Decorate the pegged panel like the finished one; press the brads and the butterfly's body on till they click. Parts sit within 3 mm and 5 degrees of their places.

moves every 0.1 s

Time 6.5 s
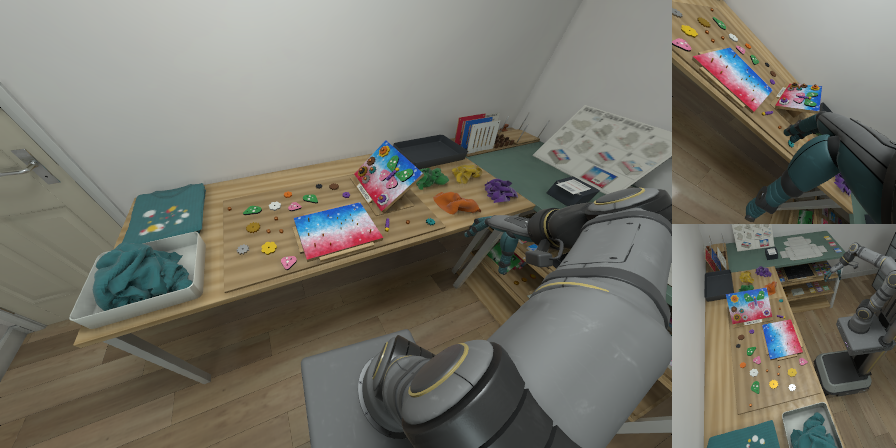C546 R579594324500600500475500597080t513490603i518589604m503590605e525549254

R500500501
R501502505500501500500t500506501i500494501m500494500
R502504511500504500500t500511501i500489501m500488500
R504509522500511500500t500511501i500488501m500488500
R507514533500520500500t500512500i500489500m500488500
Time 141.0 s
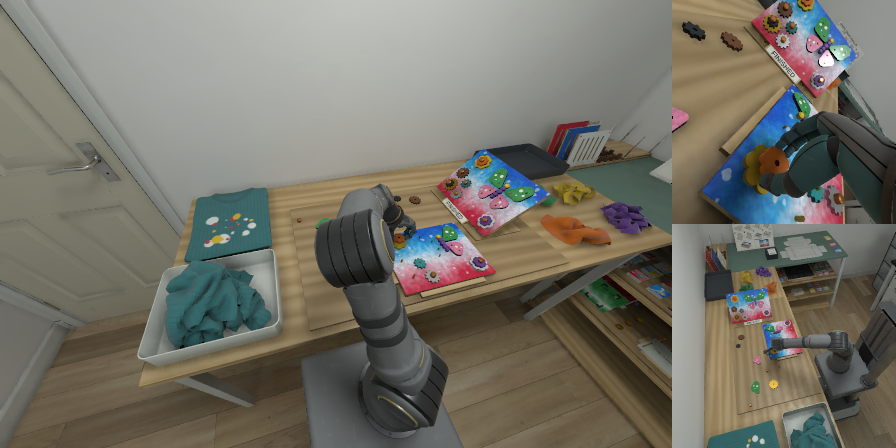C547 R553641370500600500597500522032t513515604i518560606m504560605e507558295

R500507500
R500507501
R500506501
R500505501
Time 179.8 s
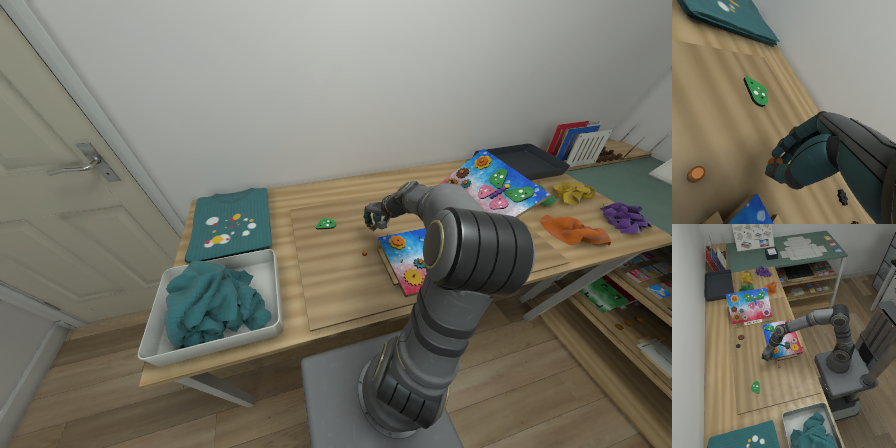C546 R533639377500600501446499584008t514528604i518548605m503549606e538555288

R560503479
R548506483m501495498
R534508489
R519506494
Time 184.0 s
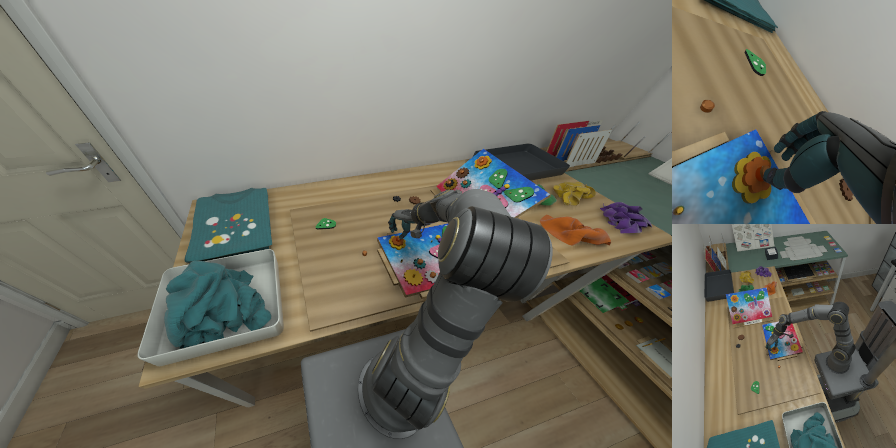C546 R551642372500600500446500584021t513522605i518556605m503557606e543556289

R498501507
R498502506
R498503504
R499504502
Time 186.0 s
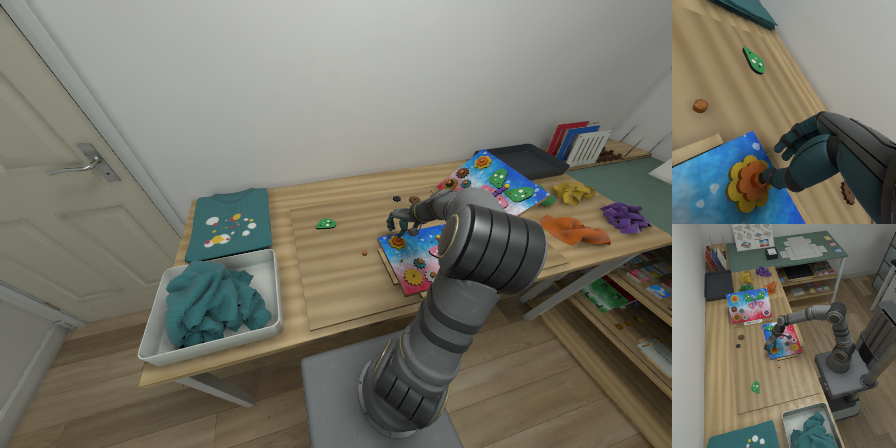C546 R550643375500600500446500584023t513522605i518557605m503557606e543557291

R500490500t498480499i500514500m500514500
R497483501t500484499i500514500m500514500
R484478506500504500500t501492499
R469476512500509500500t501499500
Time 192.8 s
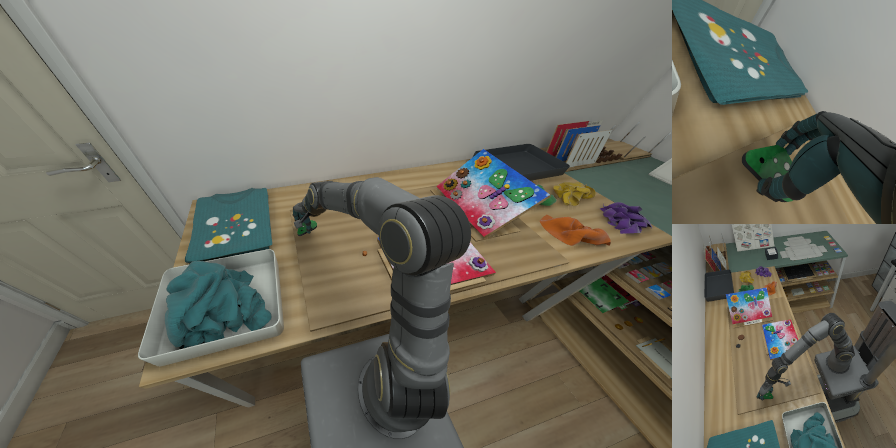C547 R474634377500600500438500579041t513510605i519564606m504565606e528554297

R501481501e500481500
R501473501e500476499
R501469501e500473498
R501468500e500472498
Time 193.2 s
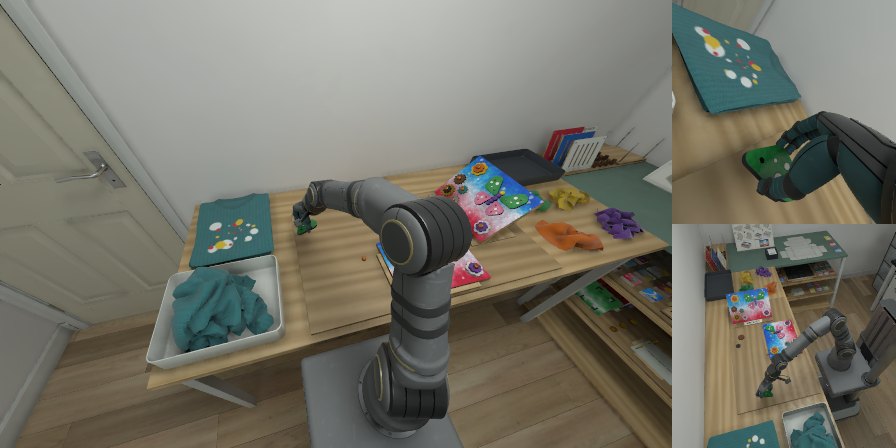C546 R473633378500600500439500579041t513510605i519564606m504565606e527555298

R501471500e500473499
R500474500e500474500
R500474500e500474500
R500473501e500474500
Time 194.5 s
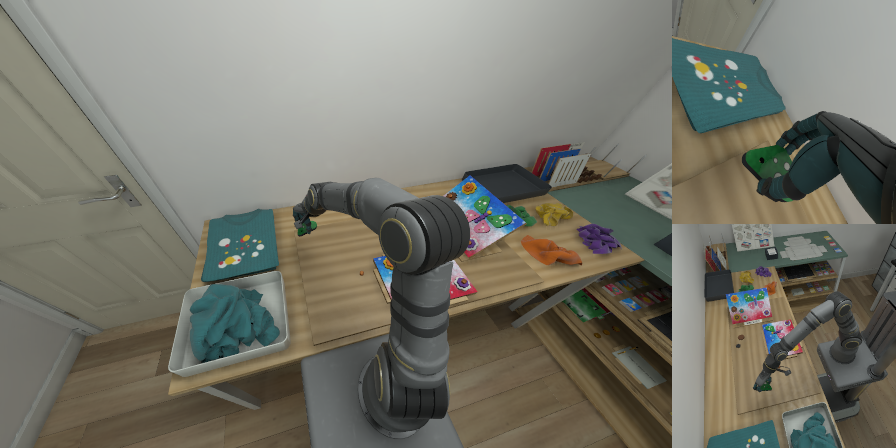C546 R473632375500600500438500578041t513510605i519564606m504565606e527551296

hold
hold
B500499500
B500494500
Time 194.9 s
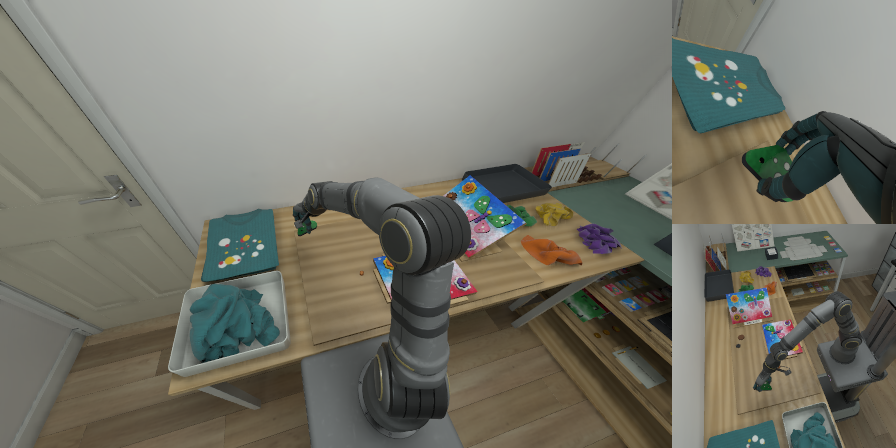C546 R473632375500600500438500578041t513510605i519564606m504565606e528551296

B501487500
B502480500
B502473500
B502467500
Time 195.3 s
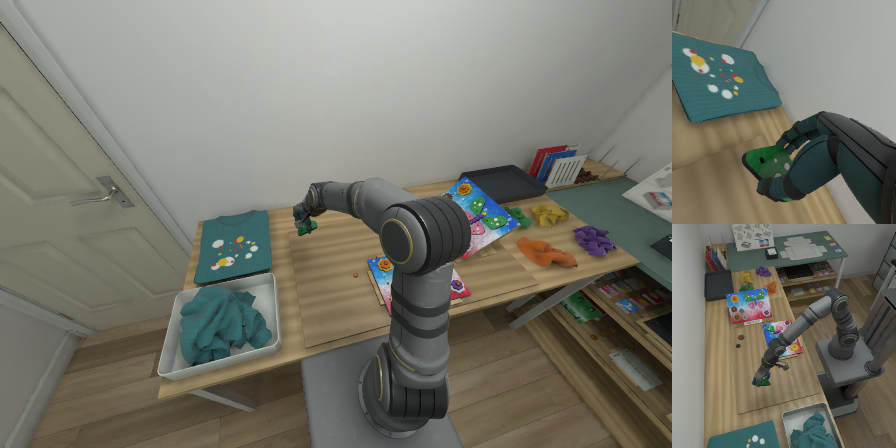C546 R474633379500600500438500579041t513510605i519564606m504565606e530553300

B502460500
B503454500
B504449501
B504445501
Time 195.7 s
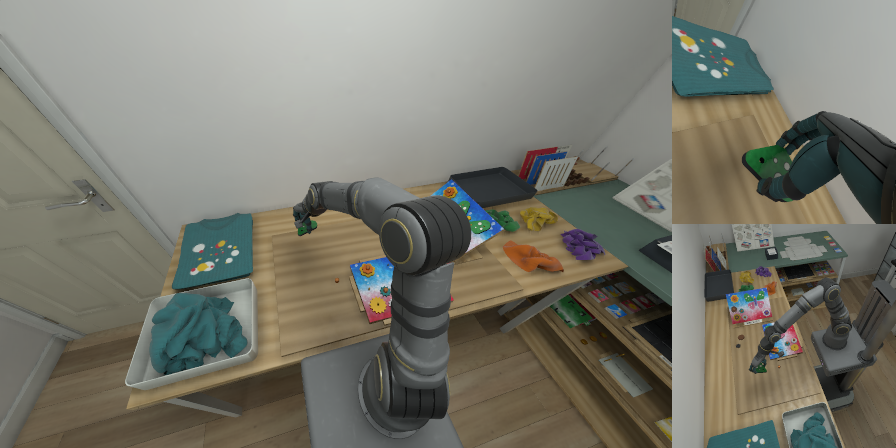C546 R478633378500600500438500579041t513510605i519564606m504565606e532552299

B504440500
B504436500
B505433500
B505430501
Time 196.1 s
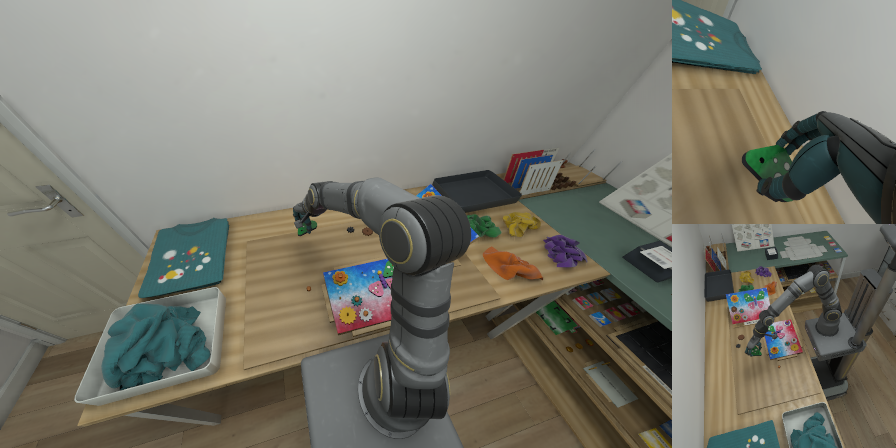C546 R477634380500600500438500579041t513510605i519564606m504565606e532554301

B505428501
B505428500
B505428500
B505428500
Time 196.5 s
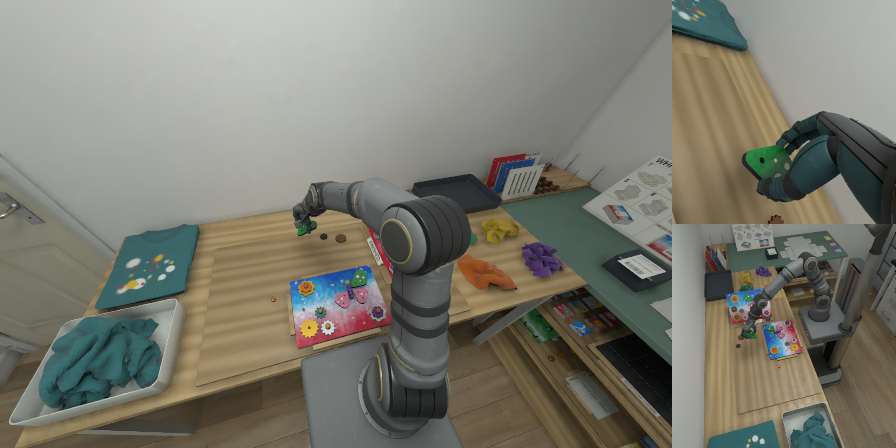C546 R476634379500600500439500579041t513510605i519564606m504565606e530553299

B505428500
B505430501
B505433501
B504436500
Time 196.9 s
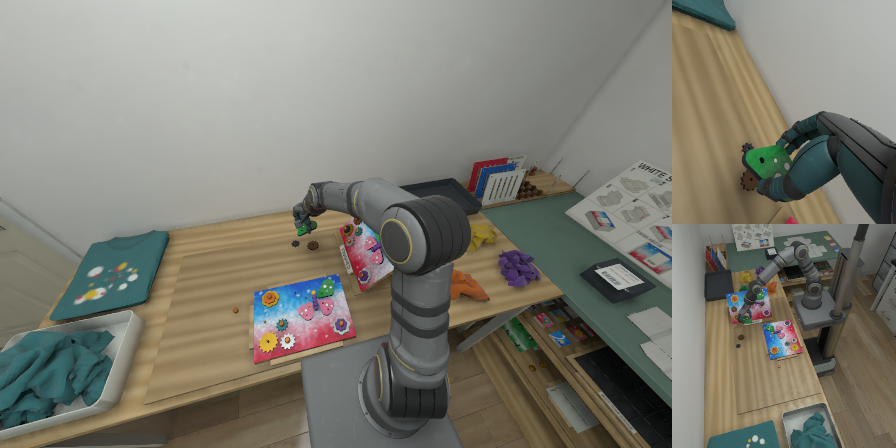C547 R472634377500600500438500579041t513510605i519564606m504565606e530553299

B504440500
B504444500
B504449500
B503454500
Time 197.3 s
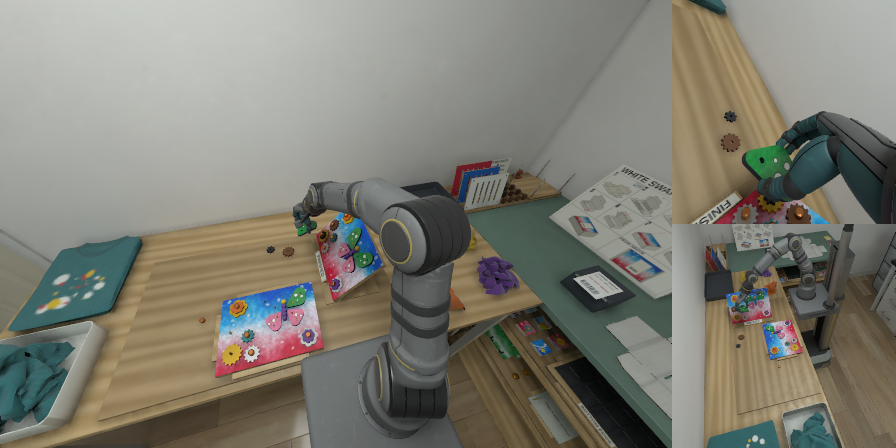C546 R479636383500600500439500579041t513510605i519564606m504565606e531556302

B502460501
B502467501
B502474500
B502480500
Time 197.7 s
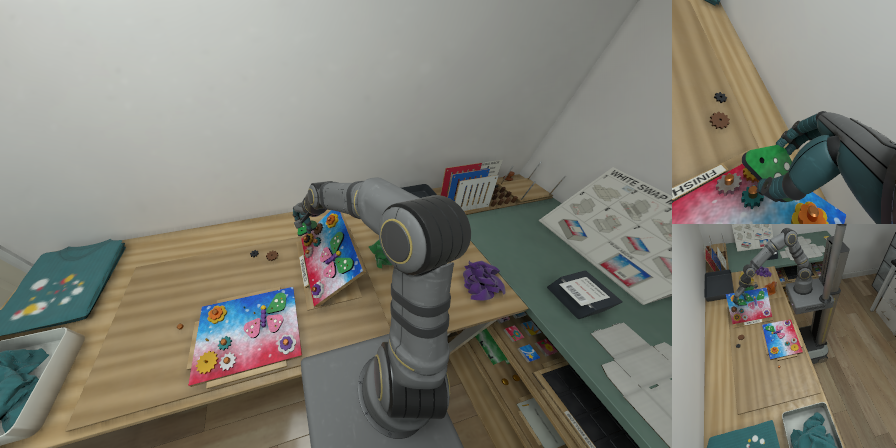C547 R474636377500600500439500579041t513510605i519564606m504565606e528555297

R499500500 B501487500
B500494500
hold
hold
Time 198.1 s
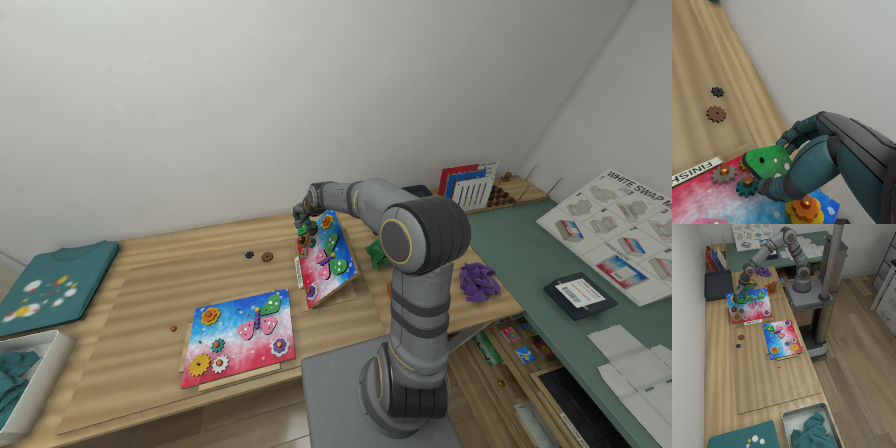C546 R470634379500600500439500579041t513510605i519564606m504565606e524553298

hold
hold
R497503496500499500500
R492507490500496500500
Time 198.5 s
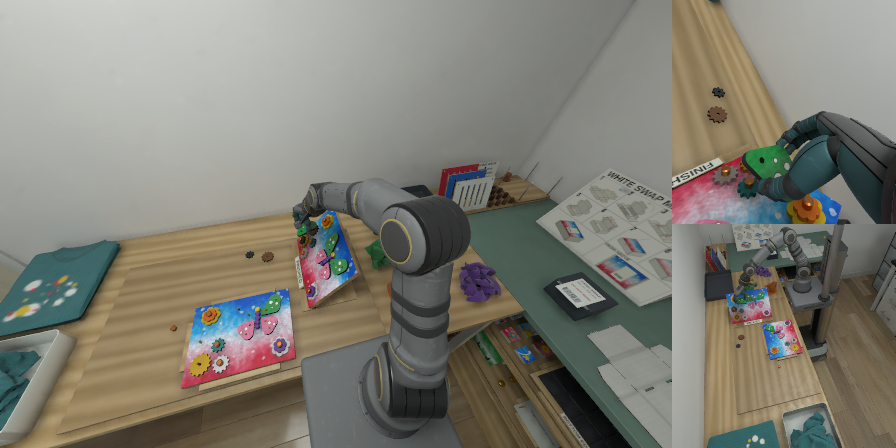C546 R470634378500600500439500579041t513510605i519564606m504565606e524553299

R486513484500486500500
R483518480500475500500
R482521478500466500500
R481522477500462501500
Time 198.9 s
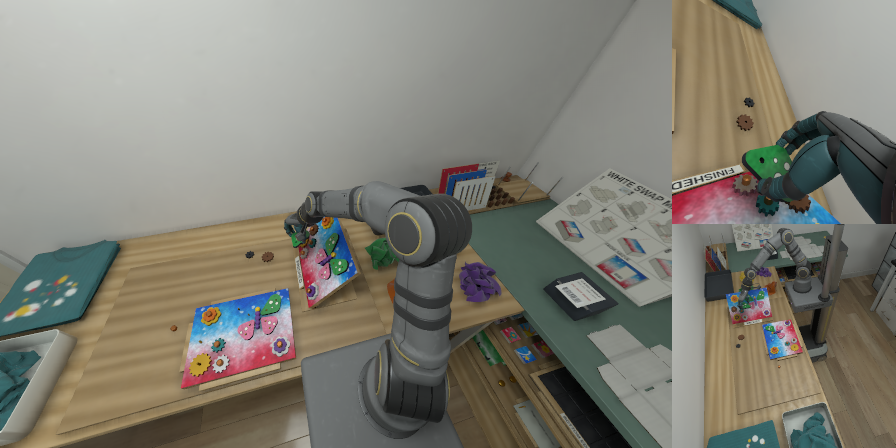C546 R464641371501600500418501557041t513510605i519564606m504565606e527555303

R479521476500461501500
R478521475500460501500
R475521471500460501500
R472522468499460501500
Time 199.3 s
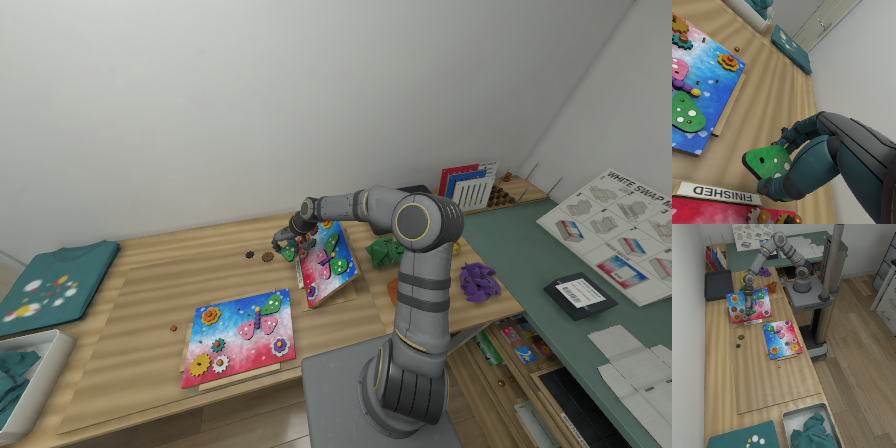C546 R455648362500600500401500513041t513510605i519563606m504565606e533563314

R468523462499460501500
R464524458500460500500
R462523454500462500500
R460522452500463500500
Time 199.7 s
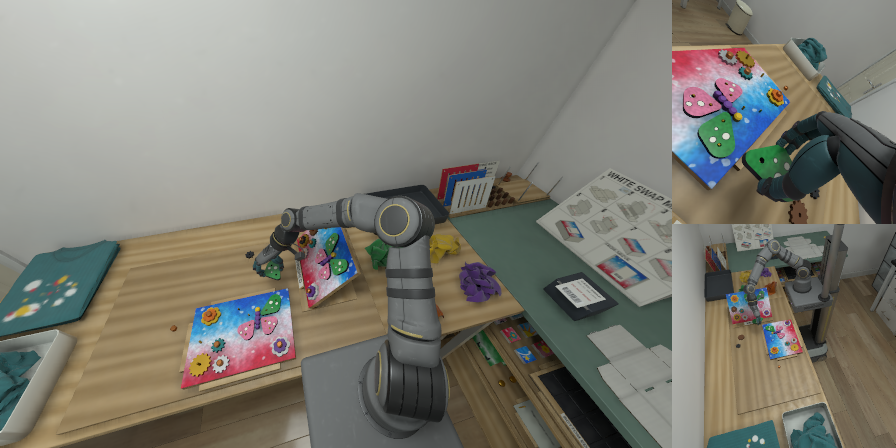C546 R445655349500600500404500471041t513510605i519563606m504565606e528573323

R459520451500466500500
R459519451500468500500
R460520453500471500500
R464522457500474501500
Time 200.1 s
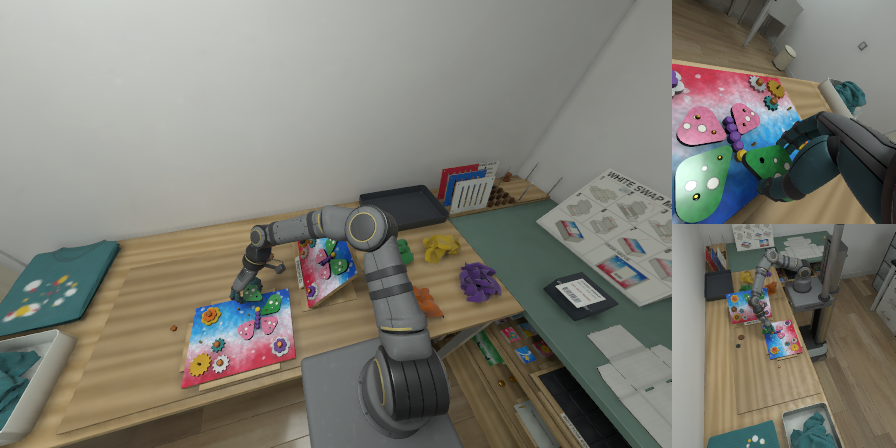C546 R430663332500600500423500436041t513510605i519563606m504565606e515582327

R473523468500482501500
R483520480500490501500
R493513490500496500500
hold
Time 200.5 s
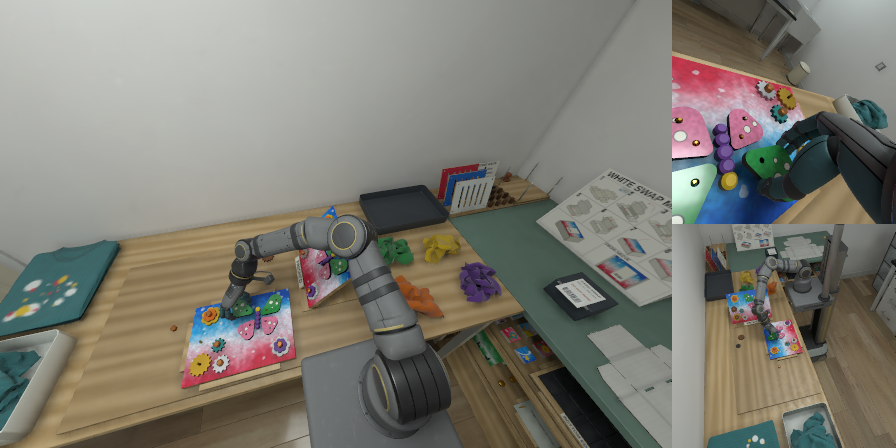C546 R423670324500600500435500424041t513510605i519564606m504565606e506589327

hold
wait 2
R501501500500499501500
R501503500500498501500
R500504500
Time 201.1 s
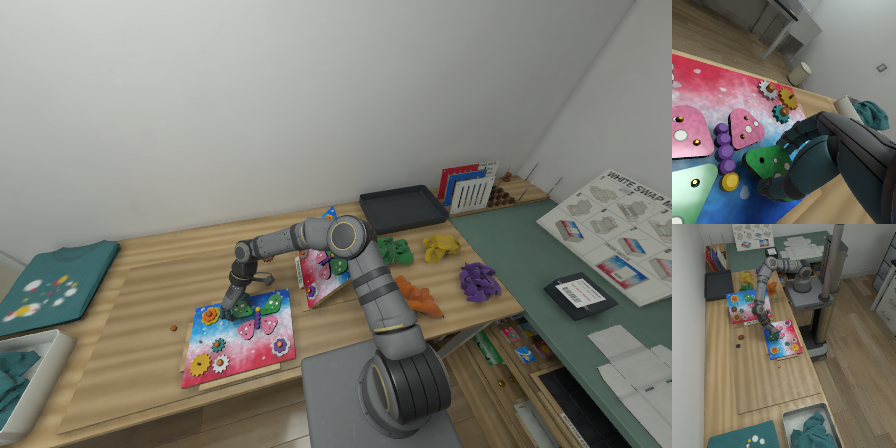C546 R423671323500600500436500423041t513510605i519564606m504565606e506590328

R500505500
R501505500
R501505500
R501505500t502521496i498487497m500492497
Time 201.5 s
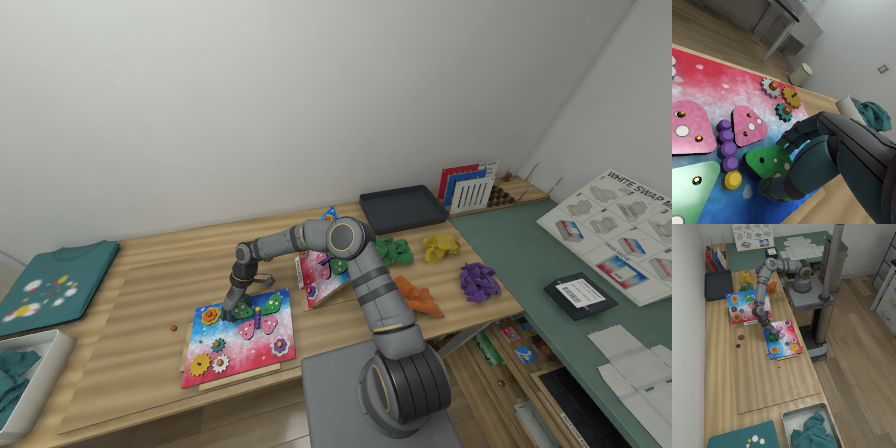C546 R422673323499600500436500423041t513510605i519564606m504565606e505591328

R501505500
R501505500
R501504500
hold
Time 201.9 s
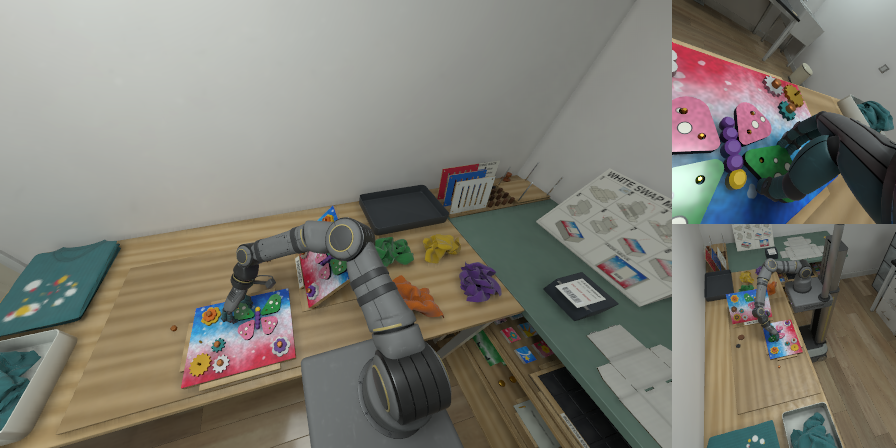C546 R423675323499600500436500423041t514510604i517564605m503564605e505592328

hold
hold
Rt500516498i500491498m501495499
R500498501t500505500i500497500m500498500
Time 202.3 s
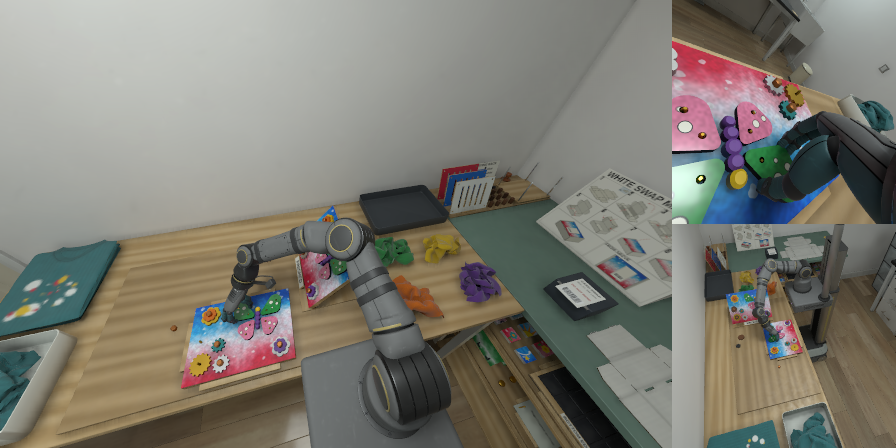C546 R423675323499600500436500423042t513510604i518564605m503565605e505592328

R500497501t500499500i500501500m500501500
R501495500t500499500m500501500
R501488501t500499500i500501500m500502500
R502481504500501500500t500498500i500502500m500502500
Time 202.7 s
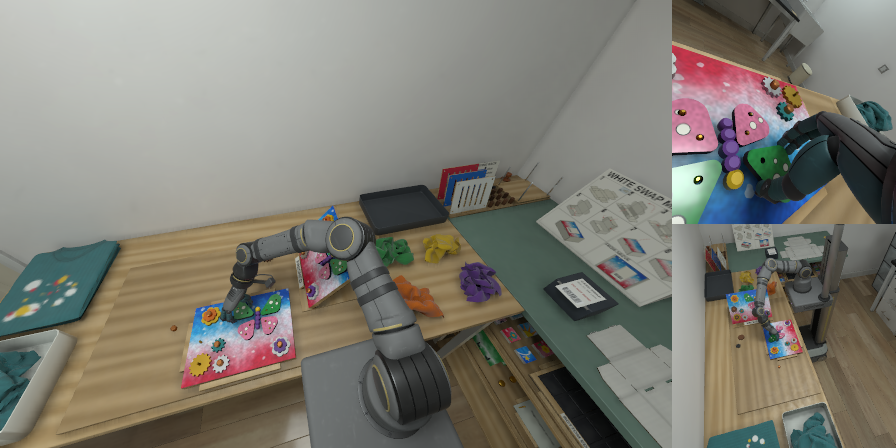C546 R422673323499600500436499423046t513507605i518566605m503567605e505592328

R503477514500510500500t500496500i500507500m500505500
R504479525500521499500t500498500i500506500m500505500
R505485536500531499500t499500500
R506492543499536500500
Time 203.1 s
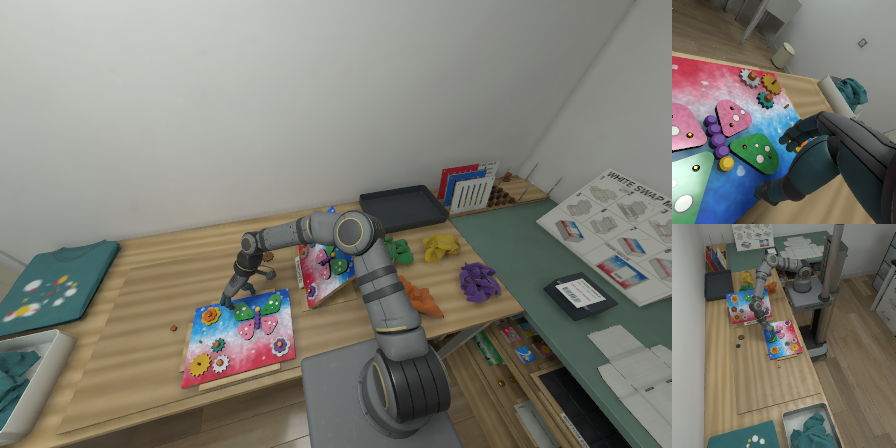C546 R424666332500600500419500442053t513505605i518572606m503572605e509586327

R506498548500538500500
R507502553500538500500t500501500m501500500
R507504556500538500500
R508505559500538501500
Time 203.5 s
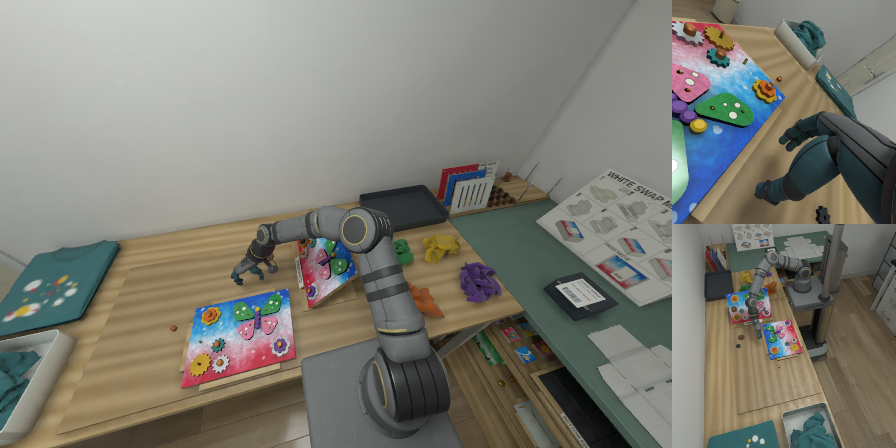C546 R426667350500600499401500484053t513506605i518572605m504572605e512582326

R508505562501537501500
R508506563501535500500
R507507562501532500500
R507509557501529500500
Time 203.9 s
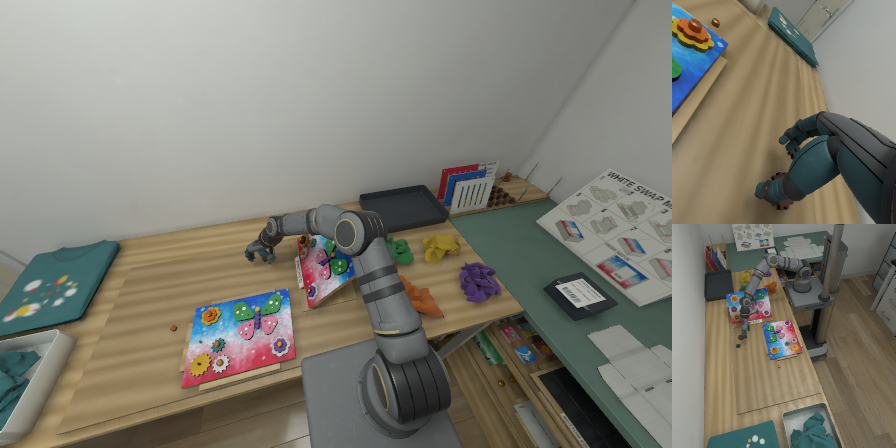C546 R428670372500600499403500525053t513506605i518572605m504572605e509584326

R506511544501521500500
R504512529500513500500
R502510515
hold
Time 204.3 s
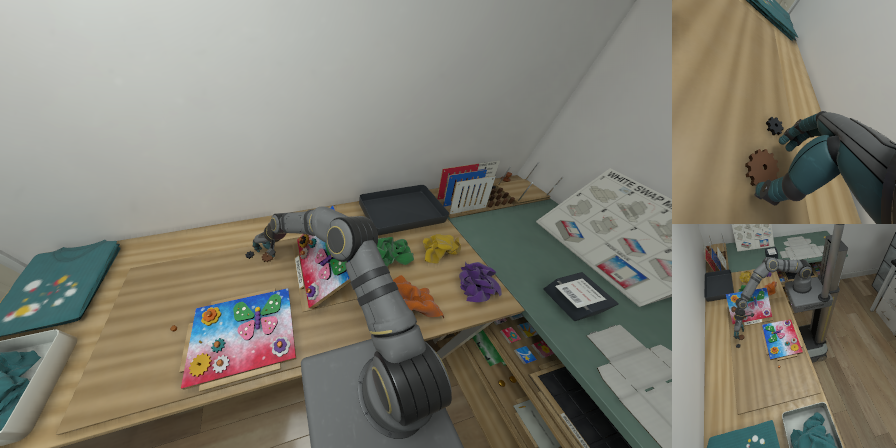C546 R430673382500600499408500540053t513506605i518572605m504572605e505588327

hold
hold
hold
R501503499501500500500
R501507499
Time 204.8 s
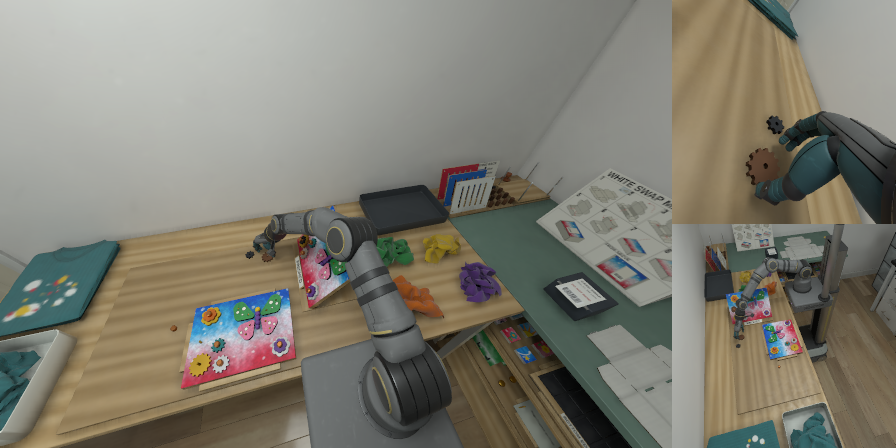C546 R430674382500600500408500540053t513506605i518572605m504572605e505589327

R501511499
R501513499
R501512499
R500510500500500501500
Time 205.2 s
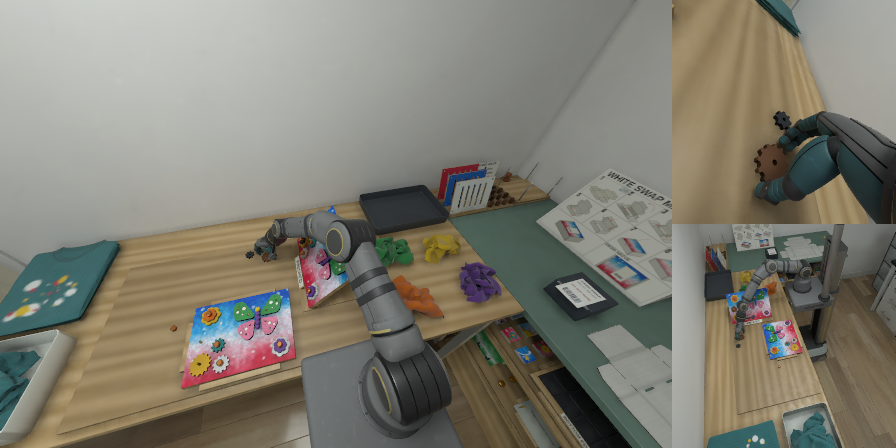C546 R430679381500600500408500540053t513506605i518572605m504572605e504591328

R500507500
hold
R501502500
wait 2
Rt500505500i500496500m500495500
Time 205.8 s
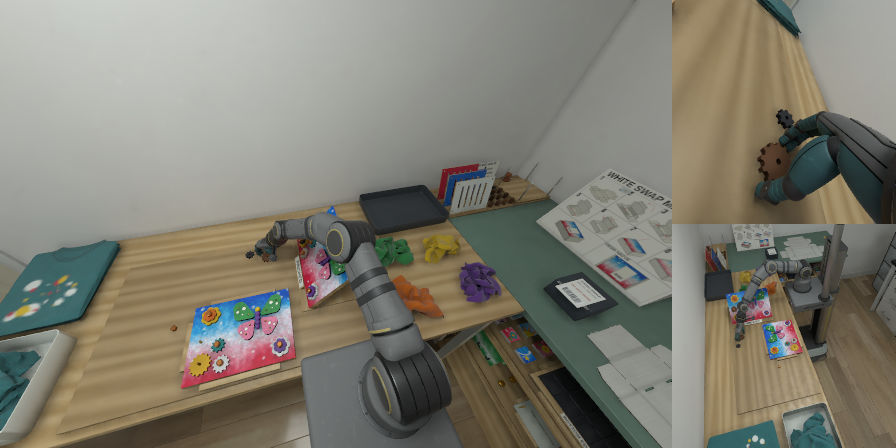C546 R429680381499600500408499540053t513506605i518572605m504572605e504593328

hold
Ri500496500m500495500
Rt500505500i500495500m500495500
Ri500495500m500495500
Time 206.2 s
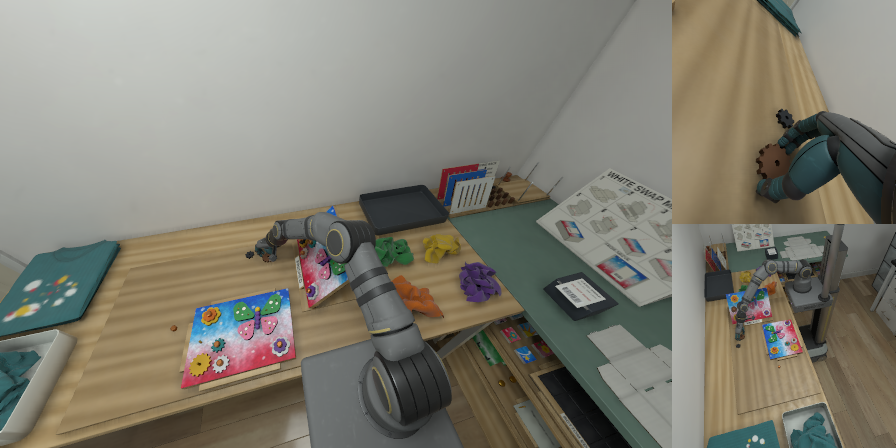C546 R430680381499600500408499540044t513509605i518567606m504566605e504593328

Rt500505500i500495500m500495500
Rt500501500i500499500m500499500
Rt500508499i500496499m500498499
Rt501516498i500491498m500496499
Rt501521496i500488497m500494498
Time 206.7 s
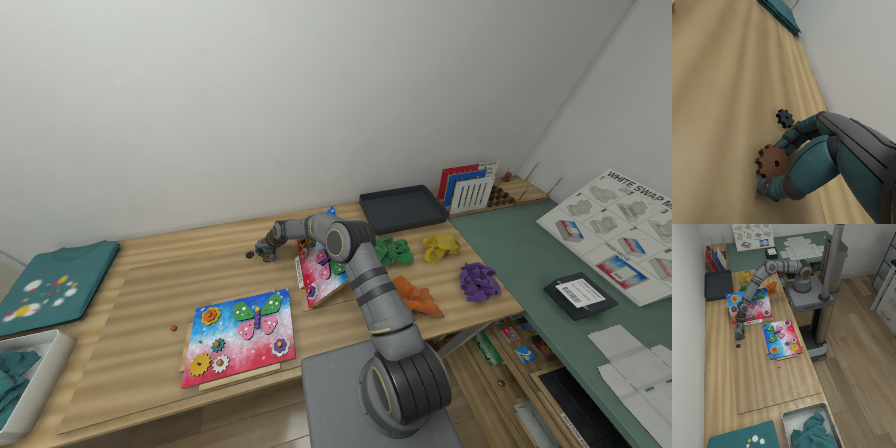C546 R430680381499600500408499540040t513510604i518563605m504564605e504593328

R500497500i500489498
R500490500t501521497i499488498m500493499
R500479494500498500500i499487498
R499466485500495500500
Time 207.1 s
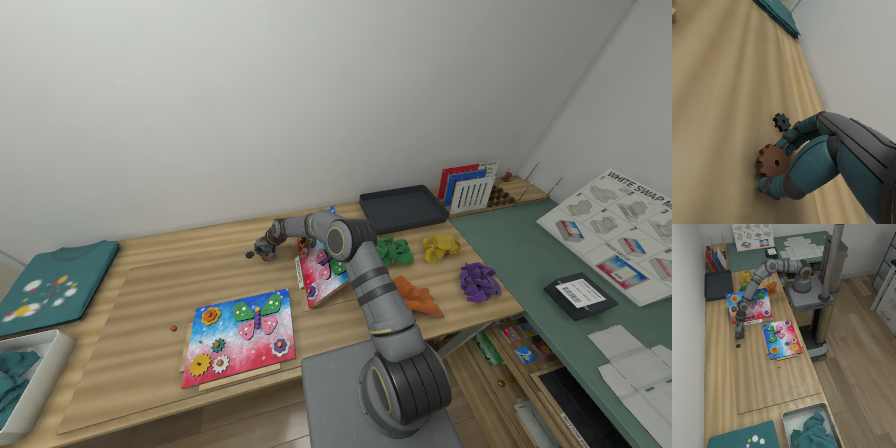C546 R429676380499600500408499539040t513512605i518564605m504564606e505591328

R498463471500490500500t502520496m500492498
R496469456500485500500
R495480444500481499500
R493490438500479499500
